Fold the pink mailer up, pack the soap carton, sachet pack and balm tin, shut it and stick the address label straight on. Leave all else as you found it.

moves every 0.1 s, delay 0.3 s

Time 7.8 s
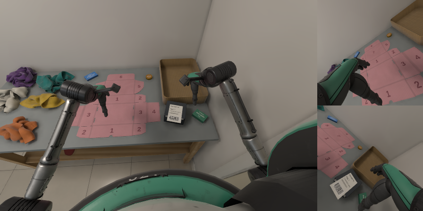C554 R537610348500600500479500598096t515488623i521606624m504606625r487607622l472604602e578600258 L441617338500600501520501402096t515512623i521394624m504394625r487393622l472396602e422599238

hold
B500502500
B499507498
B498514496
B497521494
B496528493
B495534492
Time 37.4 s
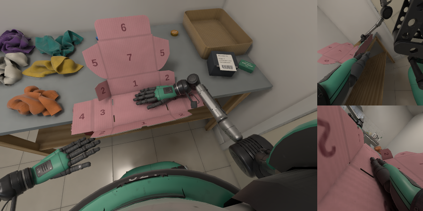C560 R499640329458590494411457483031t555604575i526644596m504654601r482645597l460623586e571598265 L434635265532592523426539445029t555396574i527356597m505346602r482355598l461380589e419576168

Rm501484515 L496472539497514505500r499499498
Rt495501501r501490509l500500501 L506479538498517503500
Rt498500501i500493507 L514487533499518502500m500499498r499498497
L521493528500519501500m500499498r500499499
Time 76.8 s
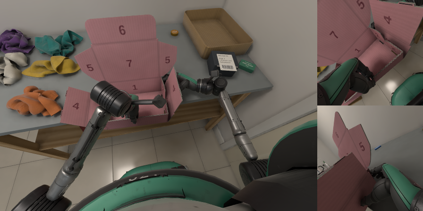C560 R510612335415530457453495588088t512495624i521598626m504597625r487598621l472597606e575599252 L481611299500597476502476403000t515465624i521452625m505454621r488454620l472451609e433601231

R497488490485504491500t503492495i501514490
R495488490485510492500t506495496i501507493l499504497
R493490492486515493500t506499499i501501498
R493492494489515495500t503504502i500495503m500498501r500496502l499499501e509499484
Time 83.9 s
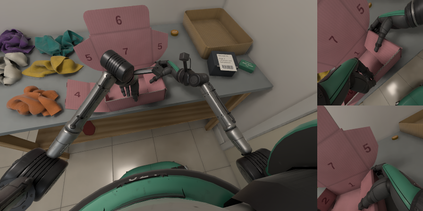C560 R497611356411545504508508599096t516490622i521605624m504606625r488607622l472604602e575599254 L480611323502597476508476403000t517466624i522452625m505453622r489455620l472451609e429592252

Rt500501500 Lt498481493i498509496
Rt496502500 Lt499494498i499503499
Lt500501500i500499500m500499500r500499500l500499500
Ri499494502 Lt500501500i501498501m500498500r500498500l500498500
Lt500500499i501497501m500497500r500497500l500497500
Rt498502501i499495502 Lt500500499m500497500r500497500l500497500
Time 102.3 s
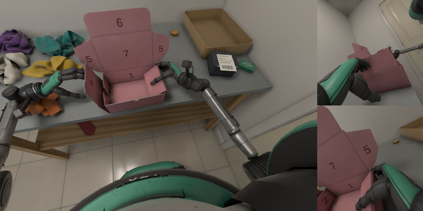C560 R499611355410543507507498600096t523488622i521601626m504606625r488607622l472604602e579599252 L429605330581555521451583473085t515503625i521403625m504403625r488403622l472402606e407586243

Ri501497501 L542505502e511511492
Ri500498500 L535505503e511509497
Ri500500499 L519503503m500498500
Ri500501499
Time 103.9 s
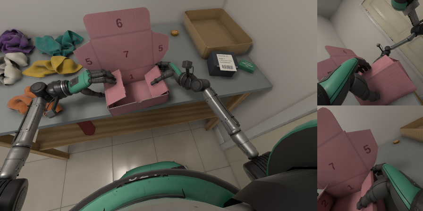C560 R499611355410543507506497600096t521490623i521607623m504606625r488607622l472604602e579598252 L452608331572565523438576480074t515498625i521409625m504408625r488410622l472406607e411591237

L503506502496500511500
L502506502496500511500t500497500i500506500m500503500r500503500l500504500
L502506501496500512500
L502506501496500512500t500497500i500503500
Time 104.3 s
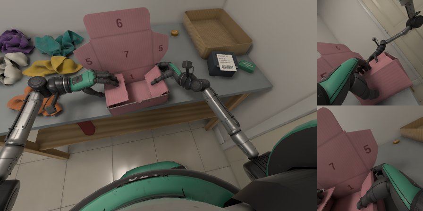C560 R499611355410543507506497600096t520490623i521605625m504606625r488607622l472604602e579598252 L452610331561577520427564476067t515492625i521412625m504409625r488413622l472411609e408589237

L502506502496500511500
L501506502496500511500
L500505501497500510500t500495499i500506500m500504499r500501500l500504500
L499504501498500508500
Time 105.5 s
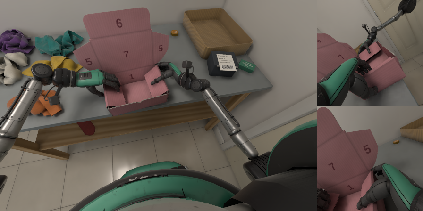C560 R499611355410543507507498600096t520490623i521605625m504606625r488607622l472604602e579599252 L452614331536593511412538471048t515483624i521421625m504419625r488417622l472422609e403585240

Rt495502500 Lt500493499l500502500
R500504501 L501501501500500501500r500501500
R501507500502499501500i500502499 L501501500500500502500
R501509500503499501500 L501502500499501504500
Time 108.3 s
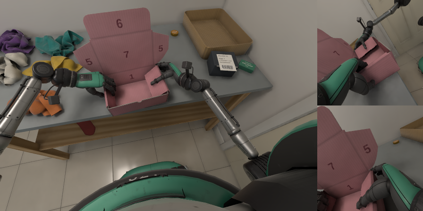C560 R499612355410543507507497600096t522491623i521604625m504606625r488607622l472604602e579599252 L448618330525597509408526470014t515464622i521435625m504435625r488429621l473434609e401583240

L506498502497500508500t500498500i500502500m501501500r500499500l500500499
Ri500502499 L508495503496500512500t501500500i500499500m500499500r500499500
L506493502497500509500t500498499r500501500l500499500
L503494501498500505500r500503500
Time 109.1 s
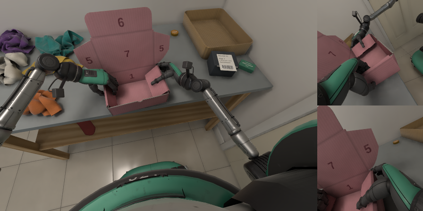C560 R499612355410543507507497600096t522490623i521604625m504606625r488607622l472604602e579598252 L450615330510599504405511469020t515469623i521434625m504434625r488432621l472434609e401580245

Lt501491498i500503499
Ri500499500 Lt501491497
Lt501490497
hold
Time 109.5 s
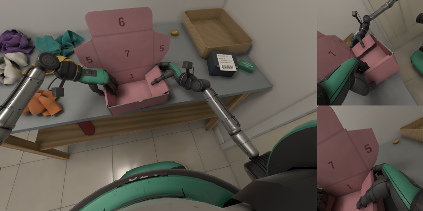C560 R499612355410543507506497600096t521491623i521607624m504606625r488607622l472604602e579598252 L450615330510599504405511469019t515468623i521434626m505434625r488435621l472434609e401580245

Ri500499501 Lt501490497i500507498m499503499r499503501l500504500
Lt503477491i499514495m499507497r499505501
Ri499500500 Lt505464483i499521492m500511496
Li499518493m500508497
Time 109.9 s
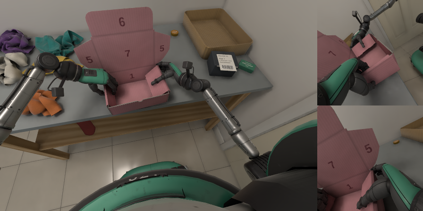C560 R499612355410543507506497600096t521491623i521606624m504606625r488607622l472604602e580598252 L450615330510599504405511469017t515467623i521435625m505435625r488435621l472434609e401580245

L501500501500500499500i499517494m500507498r501507498l500501500
L500500500501500497500t504470484m500508497r501507497l500502500
Ri501500500 L499500500501500495500i500518493
L498500500502500493500l500503499
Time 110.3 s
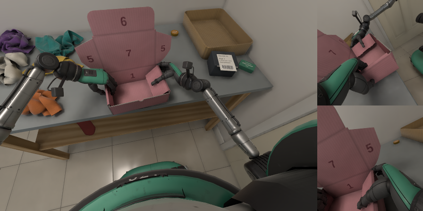C560 R499612355410543507506497600096t520491623i521606624m504606625r488607622l472604602e580598252 L449615330510599504405511469006t515461622i521440624m504439624r487439622l472438609e401580244

L498500500503499492500l501503499
L498501500503499491500
L497500500503499491500
L497500501503499492500
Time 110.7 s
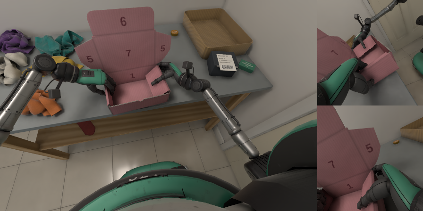C560 R499612355410543507506497600096t520491623i521606624m504606625r488607622l472604602e580598252 L449615330518598506407519470005t515460621i522441624m504440624r487440622l472438609e400581241

L498500501503499493500t504473485
L498499501502499494500
L498498501502499495500
hold
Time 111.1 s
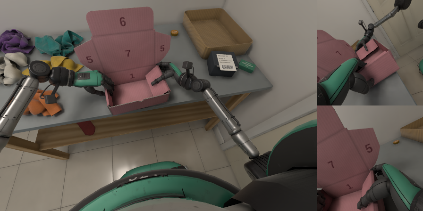C560 R499612355410543507506497600096t520491623i521606624m504606625r488607622l472604602e579598252 L448615329529595509409531471004t516460621i522440625m504440624r488440622l473436609e401583239

hold
Rt494501501i500497501m500498500r500498500l500498501 L497500509501501498500
Rt495501502i499495502m500499500r500497500 L496503517501505497500
Rt495510503i499490503m500496500 L496505520501507497500
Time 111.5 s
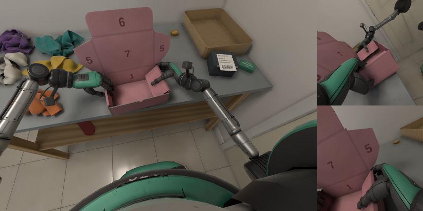C560 R499612355410543507506497600096t520491623i521606624m504606625r488607622l472604602e579598252 L448615329532594510410534472005t516460621i522441624m504440624r488440621l473436609e401584239

R501506500499499501500t493522504i500483504m500494501r500493500l500497501 L496504519501506497500t502473486l500504499
R509500503491497504500t490518503i501484504m500495501 L497502513501503498500
R520492508484494506500t489508502i501488503m500499501 L499500507
R533490511492488505500t489498500i500493502m500503500
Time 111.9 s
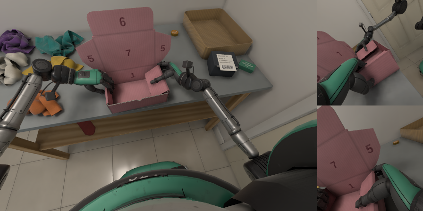C560 R499611356410543508507497600095t527494625i520605624m504603625r488603622l473600605e579598253 L447617335534594507408534481004t516460621i522440625m504440624r488440621l473437609e406582249

R543492510505485504500i500496499m500500499r500497500l499501500e520486515
R544496508516484502500t491487497i500508498m500502499r500506500l499506497e508493508
R538499504522483501500t488485496i500509498l499507497
R525498502520487501500t490486496
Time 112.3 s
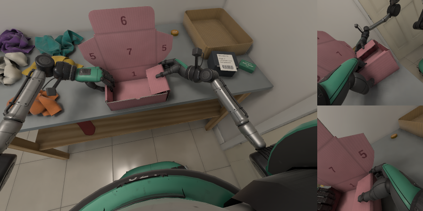C560 R509608358408539492497512599081t524502627i521595627m504602626r488598622l473595607e587593259 L447618337534594506408535483004t516460621i522441624m504440624r488440621l473437609e406581250

R510498500t493491497
hold
Rt498498499
Rt501500500 L500499500500500500500t502474487i498518492
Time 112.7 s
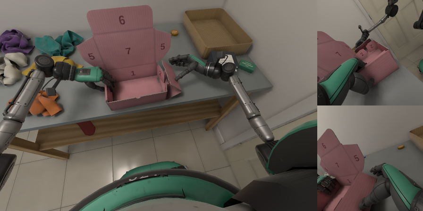C560 R522607359410540484477486596096t513488623i521603625m504603625r488604622l472602604e586593261 L447618337534594507408535482004t516460621i522440625m504440624r488441621l473438609e406581250

R503498499505497500500t502501501
R513495494520489499500t502502501 L500499499
R519492490532484498500t502503501 L499500498500499498500
R515493489532484499500t502504501
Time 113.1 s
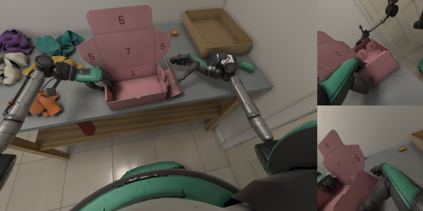C560 R523607359410540484476485596096t511486622i521603625m504603625r488604622l472602604e586593261 L447618337534594506408534482004t516460621i522440624m504440624r488441621l473438609e406581250

R507496490528487499500t502503501 Li498520491
R500497490525488498500 L500499500
R495498489524488498500t501501501
R489499489524489498500
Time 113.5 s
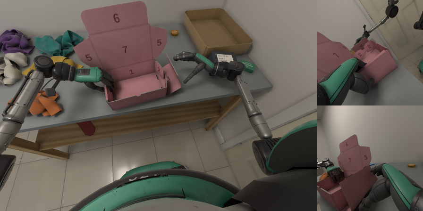C560 R529604355414549484457449575096t514489623i521603625m504603625r488604622l472602604e584593264 L447618336535594507408535482004t516459621i522440625m504441624r488442621l473440608e406581250

R484500489525489498500 Lt501475488
R480502488525489498500
R478503488524489498500
R475501488523488499500
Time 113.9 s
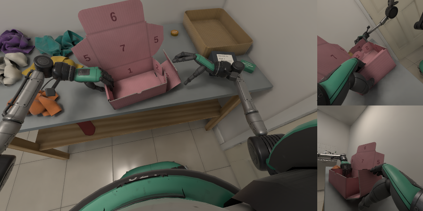C560 R526604351418556490446428543096t515491624i521603625m504603625r488604622l472602604e580594266 L447618336535593507408535482004t516459621i519440624m504441624r488443620l473441608e406581250

R474498489520488500500
R473494492511490502500
R473491496503490504500t501505502
R474492497500488505500t501507502 Lt501473486i501518492m501505498r500502499
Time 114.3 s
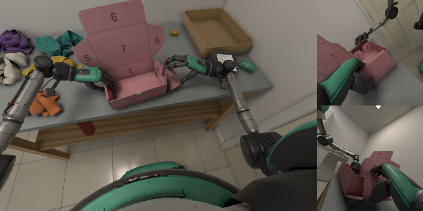C560 R516605346420560497440420506096t515488623i521603625m504603625r488604622l472602604e576594268 L446618336535594507408535482004t516460621i519440624m504441624r488442620l473441608e406581250

R476497498499488504500t501509503i500498501
R478512499499492501500t501511504i500497501 Lt505467482i501514493m500503498r500501500
R481522500499496499500t500513504
R485518499t500511503 Lt506464482i501515494m500504499
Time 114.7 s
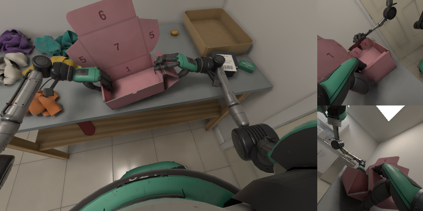C560 R508601345419557488444418490096t515484621i521605625m504603625r488604622l472602604e570592276 L444617337534594507408535481005t514464623i519444623m504444622r488445619l473441608e405581250

Lt505469484i501521491m500509497r500503499
Rt500512503
Rt500513503
Ri500501500
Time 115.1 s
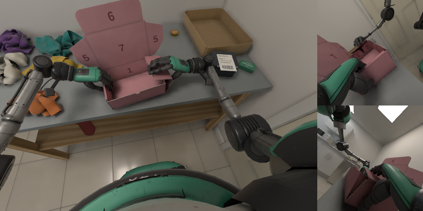C560 R503607344420558483443419488096t516487623i521602625m504603625r488604622l472602604e567591278 L446617336535594507408535481003t515460622i519441624m504442623r488444620l473441608e406581249

Rt499512503
hold
Rt499512503 Lt500468483i495521490m501507496
R498504500t499505501i500498500m500495500r500495500l500497501 L504500500499501502500
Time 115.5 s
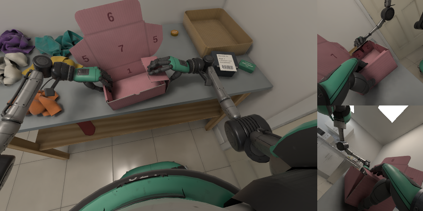C560 R503607344420558483443419487096t516490624i521602625m504603625r488604622l472602604e567591278 L446617337535594507408535481003t518461622i525442624m503444623r488445620l473441608e406581250

R498511500t499500500 L504500500497501507500
R499513500500499499500m500495500r500495500l500499501 L504500500497500509500
R501507501501497494500t500508502i500504499m500499500l500500501
R503502502502496490500i500504499l500499501 L501500500
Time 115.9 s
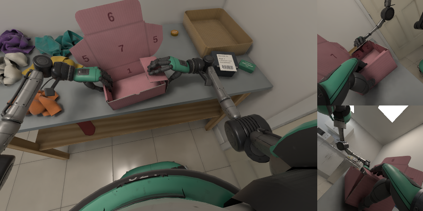C560 R503608345420558483443419487096t515489623i521599626m504601625r488601622l472600605e567591279 L446617337532595506407532481003t517461622i521442624m504444623r487445620l473441608e406580251

R504500502502496489500t500508502i500503499r500498500l500497501 Lt501470484m501509495r501503499
R501498503503495488500t500506502i500497500m500497500r500496500l500496502
R496495504504493487500t500505501
R492495504503493490500t500504501m500497500r499500500l500501500
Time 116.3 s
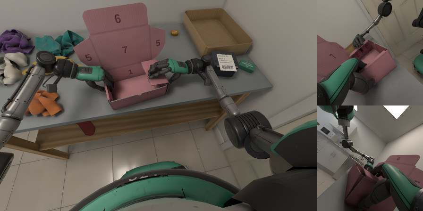C560 R504611345427566481436425483091t515493625i521600626m504598625r488598622l472598606e568589282 L447617337526597504405526480003t516461622i521442625m504443623r487445620l473441608e405580251

R492497502501495495500i500499500r499498500l500499501
R493499500m500499500
Lt500470485i499522489
Rt499505501m500499500
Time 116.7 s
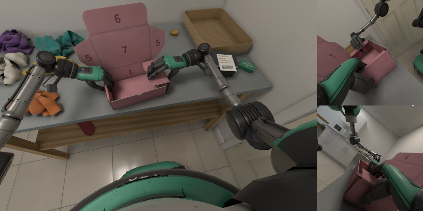C560 R503610346441578478427437473084t516497625i521597626m504595625r488595622l472596607e567584287 L447617337526597504405526480003t517461622i521442625m504444623r488445620l473441608e405580251

hold
hold
R499500500500498500500
R500500501501497500500i500499500 Lt499470484i498523488
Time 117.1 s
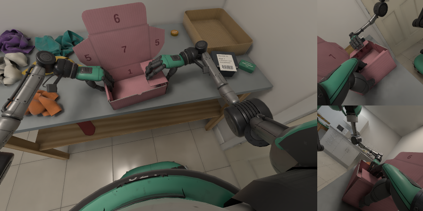C560 R501610346442578478427437473086t516495625i521596626m504595625r487593622l472594607e566584288 L446617337526597504405526480003t517461622i522442625m504444623r488445620l473441608e405580251

R501501501501498499500m500499500
R501502500501500498500
R501502500501500498500l500499500 Li500522489
R501502500501500498500m500499500r500499500
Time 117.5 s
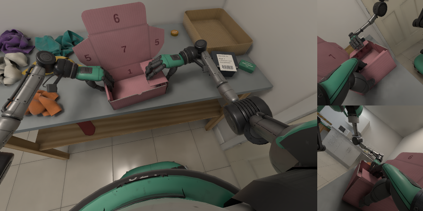C560 R502611347443579477427438470084t516496625i521596626m504595625r487593622l472594607e566583289 L447617337526597504405526480003t516461622i520442624m504444623r488445620l473441608e405580251

R501502500501500496500
R501503500502500495500t500503500 Lt499470485i498523489
R500503500503500494500t500502500
R500503500503500494500m500499500 Li498524488
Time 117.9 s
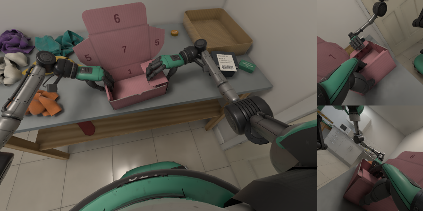C560 R502612347447582478424442469081t515499626i521595626m504594625r487592621l472593607e566583289 L447617337526597504405526480003t516461622i522442625m504444623r488445620l473441608e405580251

R501503500503500493500t500501500i500499500r500499500l500499501
R501503501502500493500m500498500
R500503500503500493500i500499500e506497502
R500502500503500493500t499501500i500499500r500499500 Lt499471485i500523489
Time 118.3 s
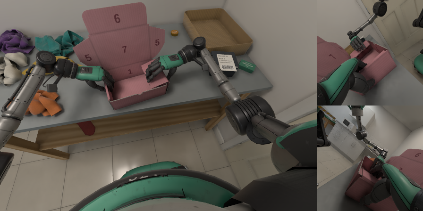C560 R503613347454587482419451467078t516501626i521595626m504594625r487592621l472593607e568583289 L447617337526597504405526480003t516461622i520442624m504444623r488445620l473441608e405580251

hold
Ri500498500
R500500500r500499500 L500500500t498471485i498525487
hold
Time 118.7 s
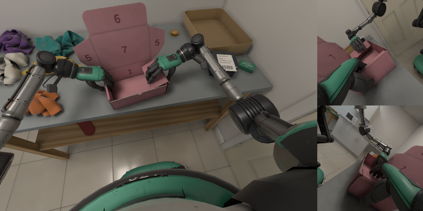C560 R503614347462591485416459465077t515502626i521595626m504593625r487591621l472592608e569582289 L447617337526597504405526480003t516461622i522442625m504444623r488445620l473441608e405580251

R500500500500500501500m500498500
R500498500498500505500 Li500524488m501510495
R499496500496500510500l501499500
R499495500495500513500t500501499
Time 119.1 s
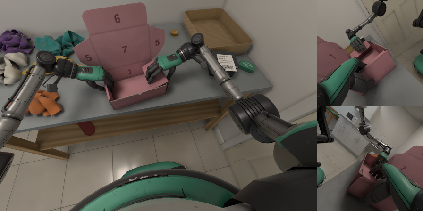C560 R503614347461591485416459465076t515503626i521594626m504593625r487590621l472592608e569582289 L447617337526597504405526480003t515461622i519442624m504444623r488445620l473441608e405580251

R499496500494500512500i500499500r500499500
Lt498471485i501523488m499509495
R499500500500500500500t500505500i500498500m500498500r500498500l500499501
R500502500502500496500i500498500m500497500r500498500
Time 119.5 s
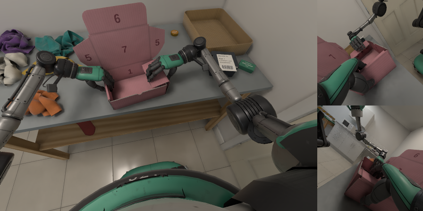C560 R502612347447582478424443469077t515501625i521593626m504592625r487590621l473591608e567583289 L446617337526597504405526480003t515461622i519442624m506444623r488445620l473441608e405580251

R500503500503500494500i500498500r500498500l500498501 Li502522489m501510494
R500502500503500493500t500505500i500498500m500497500r500498500l500498501
R501503500503500493500t500505500i500497500m500497500r500498500l500498500
R501503500503500493500i500496500m500496500r500497500l500498500
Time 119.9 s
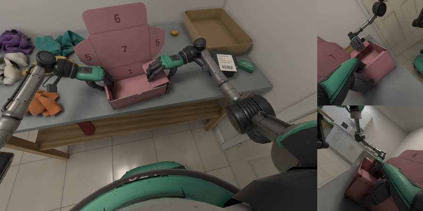C560 R502613347450584480422446468074t515502625i521592626m504590625r487588621l473590609e567582289 L446617337526597504405526480003t514461622i518442624m504444623r488445620l473441608e405580251

R501504500503500492500t500503500m500495500r500498500
R501505501503500491500i500496500
R501506501503500490500t500502500i500497500m500497500
R502505501504501490500m500497500
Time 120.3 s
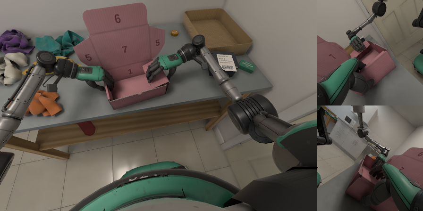C560 R503613347459590484417456466069t515506625i521591626m504590625r487587621l473587609e569582290 L447618337526597504405526480003t514461622i518442624m505443623r488445620l473441608e405580251

R503504500504501491500
R503504500503500492500 Lt499472486m500510495
R503505501502500494500
R504505501501500495500
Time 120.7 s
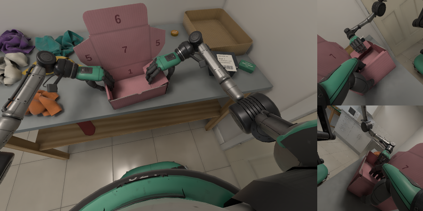C560 R503614348471595489412469464068t515507625i521591625m504590625r487587621l473587609e570582290 L447617337526597504405526480003t514461622i518442624m505443623r488445620l473441608e405580251

R504506501501500494500
R505506502501501495500r500499500
R505506502501501496500
R506506502
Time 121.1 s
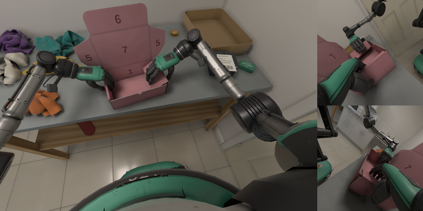C560 R504615348477597491411475463069t515507625i521592625m504591625r487588621l473587609e570581291 L447618337526597504405526480003t514461622i518442624m505443623r488445620l473441608e405580252

R506506502500500497500r500498500
R507507502r500498500
R507507502r500498500
R507506502
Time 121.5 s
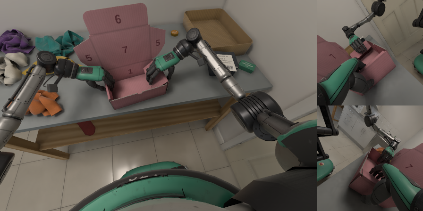C560 R505615348479597492410478463070t515508625i521593625m504592625r487589621l473587609e571581291 L447617337526597504405526480003t514460622i518442624m505443623r488445620l473441608e405580252

R507505502r501498501
R506505502 Lt499473487i502524489m500511494
Rr501498500
Rr500499500
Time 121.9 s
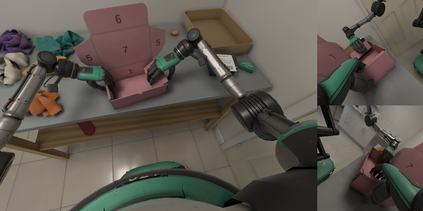C560 R506616349479597492410478463071t515508625i521594625m504594625r487591621l473587609e571580291 L447618337526596504405526481003t514460622i518441624m505443623r488445620l473441608e406580251

Lt498474487i500526487m501512494
hold
hold
hold
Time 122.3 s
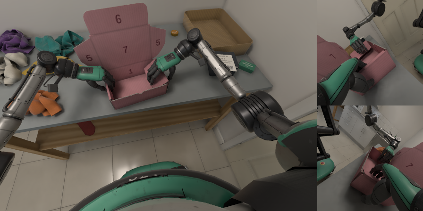C560 R506616349480598492410478463072t515508625i521594625m504594625r487592621l473587609e571580291 L447617337526596504406526480003t515460622i520441625m504443623r488445620l473441608e406580251

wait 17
R502498500497500506500
R500493499494500513500t500498500i500495501m500494500r500499500l500502500
R497490498493501516500t500496500i500498500m500498500r500501500l500503499
R496489498493500517500t500494500i500501500m500502500l500505499
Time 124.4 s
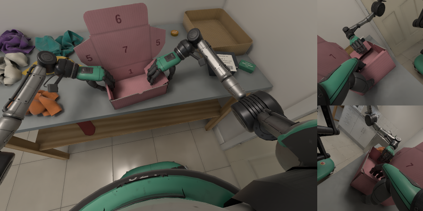C560 R506615349476597490411474463070t515508625i521593625m504593625r487592622l473587609e571581290 L447617337526596504406526481003t515460622i519441625m505443623r488445620l473441608e406580251

R496491498494500515500l500505498
R497494499495500513500l500502499
R499496499495500512500l500501500
R498496500495500512500l500501500
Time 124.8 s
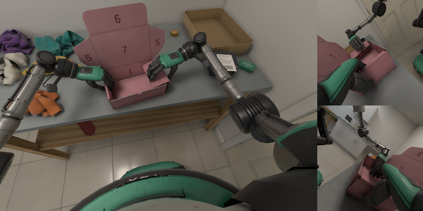C560 R504611347454587481420450467074t515502625i521592625m504592625r487592622l472593608e569582289 L447617337526597504405526480003t514461623i519442624m505443623r488445620l473441608e405580251

R498496499495500512500t499501500m500499500r500499500l500500501 Lt499472486m500511493r500502500
R498496499495500512500t499506500i500497500m500498500r500494500l500495502
Rt500509501i500496500
Rt499503500i500501500m500501500r500502500l500502499 Lt500472486r501503499
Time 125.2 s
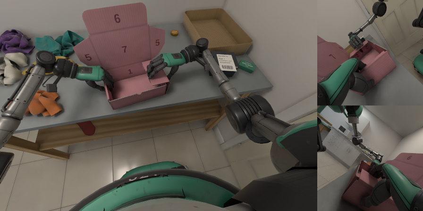C560 R503609347439576475430435472078t516499624i521592625m504592625r487592622l472594608e566583289 L446617337526597504405526480003t514461623i519442624m505444623r488445620l473441608e405580251

R499500500500500501500
hold
Rt499502500
hold
